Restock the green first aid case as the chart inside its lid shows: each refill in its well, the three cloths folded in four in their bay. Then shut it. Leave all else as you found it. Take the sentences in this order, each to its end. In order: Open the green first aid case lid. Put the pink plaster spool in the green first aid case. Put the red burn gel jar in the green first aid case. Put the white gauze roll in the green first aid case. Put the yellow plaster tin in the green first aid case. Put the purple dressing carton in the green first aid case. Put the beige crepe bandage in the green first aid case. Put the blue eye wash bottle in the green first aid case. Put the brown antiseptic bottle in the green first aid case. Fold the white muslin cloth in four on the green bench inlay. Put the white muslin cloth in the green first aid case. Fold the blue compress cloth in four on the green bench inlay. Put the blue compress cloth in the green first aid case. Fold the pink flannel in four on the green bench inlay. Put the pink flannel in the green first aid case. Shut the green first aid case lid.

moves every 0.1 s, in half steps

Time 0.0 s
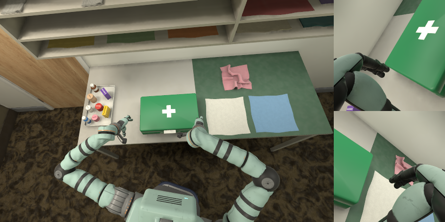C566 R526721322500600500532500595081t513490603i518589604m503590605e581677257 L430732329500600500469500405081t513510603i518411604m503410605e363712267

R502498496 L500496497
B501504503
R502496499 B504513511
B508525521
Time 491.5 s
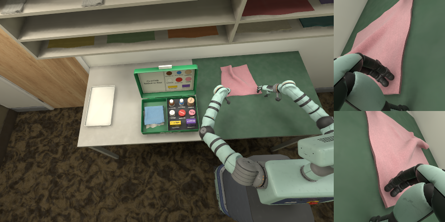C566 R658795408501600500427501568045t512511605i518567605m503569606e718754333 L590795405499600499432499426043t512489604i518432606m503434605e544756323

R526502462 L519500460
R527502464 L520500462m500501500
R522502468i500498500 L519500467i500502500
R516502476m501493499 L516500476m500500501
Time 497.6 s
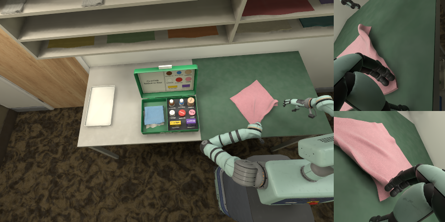C566 R685776371501600498427502568045t512511605i518568605m504568605e757743309 L629795340499600499432499427044t512489604i518433606m504432606e546775306

hold
Li500497499
R497498500
R495504507
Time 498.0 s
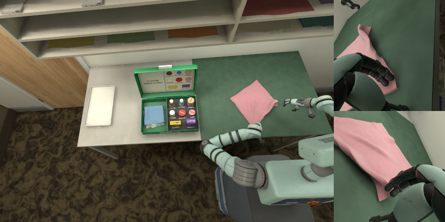C566 R685777371501600499427502568045t512511605i518568605m504568605e756744309 L629795339499600499432499427044t512489604i517432605m503432606e546775306

R493512516
R488522526
R484528530
R484528530 Lm500500499
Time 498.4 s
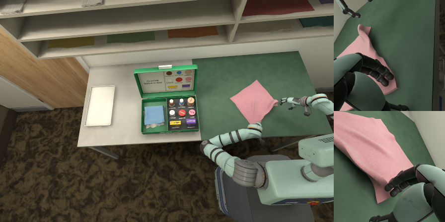C566 R683782377501600498427502568045t512511605i518568605m504568605e752748312 L629795339499600499432499427045t512489604i518431605m503432606e546775306

R485528526
R487526519 Li501500501
R489522515
R489520512
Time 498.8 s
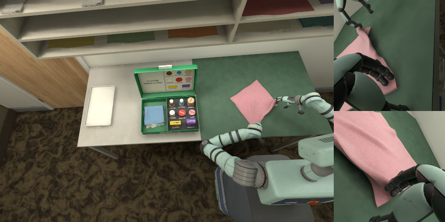C566 R681788382501600498427502568045t512511605i518568605m504568605e748752315 L629795340499600499432498427045t512489604i518431606m503432605e546775306

R489520509 Lm500500501
R492518507
R494514502
R500512500
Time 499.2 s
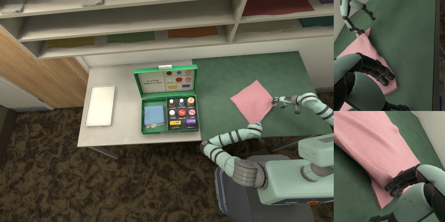C566 R679793384501600499427502568045t512511605i517569605m504568605e745755316 L629795340499600499432499427045t512489604i518431606m504432605e546775306

R500512500 Li500500499
R499508498
R499504498 Li500501499
R500504497
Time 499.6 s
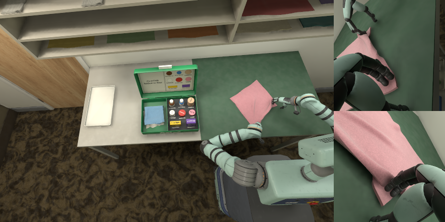C566 R679795384501600499427501568045t512511605i518568605m504568605e745756315 L629795339499600499432499427045t512489604i518431605m503432605e546775306

Li499501500
hold
hold
R505502490 Li500502501
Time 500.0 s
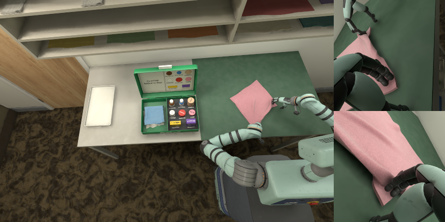C566 R679795384500600499427501568045t512511605i517569605m504569605e745756315 L629795339499600499432499427045t512489604i517431605m503432605e546775306

R511502482
R518502474i501498500m500498500
R525502468
R525502465i501496500m500495500 Li500502500
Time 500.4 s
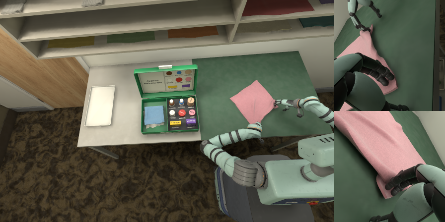C566 R683795379501600500427500568048t512511605i518571605m503572605e749755311 L629795340499600499432499427044t512489604i518431606m503432605e546775306

R524502464
R524502461i500495500m500494500
R524502461i500495500e521498469
R523502462i500495500m500494500
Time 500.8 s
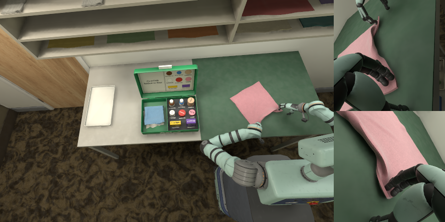C566 R688795371500600500427500568046t512511605i518569605m503570606e755754304 L629795340499600499432499427044t512489604i518432606m503432605e546775306

R521502460i500495500m500494499
R520502459
R519502460 Li500502499
R517502459
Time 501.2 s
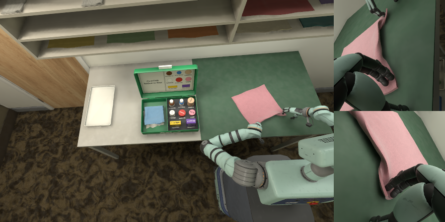C566 R692795363500600500427500568045t512511605i518569606m503567605e760751297 L629795340499600499432499427044t512489604i518432605m503432605e546775306

R517502459
R514502459i500495499 Li500502500
R513502457
R512502456m501499500
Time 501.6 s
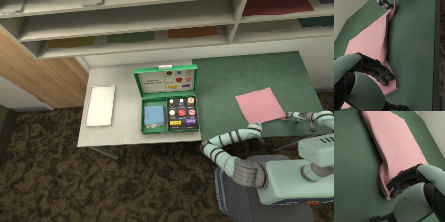C566 R695795355501600500427501568044t512511605i518568605m503566605e764748289 L629795340499600499432499427044t512489604i518432605m503432605e546775306

R509502455i500495500
R508502457m501500501
R506502458m500500501 Lm500499500
R506502464m500500501
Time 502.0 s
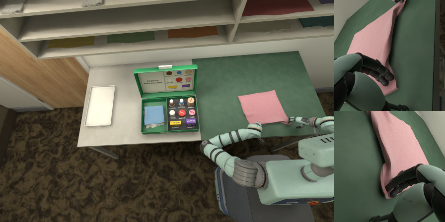C566 R696795346501600500427500568044t512511605i517567605m503568606e767744283 L629795340499600499432499427044t512489604i518432605m503432605e546775306

R502502472m500499500e504498483
R500502482m500499500 Li500501500
Lm500499501
Rm501498500
R500502494
Ri501497500 Li500501501
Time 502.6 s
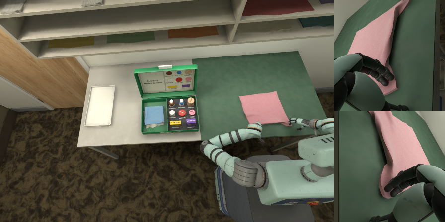C566 R697795344501600500427501568045t512511605i517567605m503569605e768743280 L629795340499600499432499427044t512489604i518432605m504432605e546775306

R501502489 L498500494
R500502484i501498500m501498499 L498500489
R501502480 L500502482
R502502475 L502502477
